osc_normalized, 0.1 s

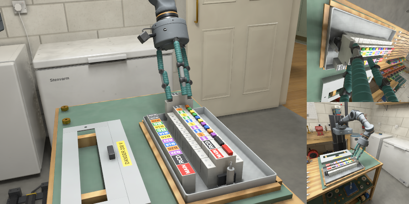R 688 -75 126, -1 -51 -86, 86 -44 25, 52. Base. Camera 436 -789 428, 22 89 -40, 97 -26 -5

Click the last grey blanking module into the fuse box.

[0.001, -0.002, -0.013, 0.000, 0.000, 0.000, 0.32, 0.000, 0.000, 0.000]
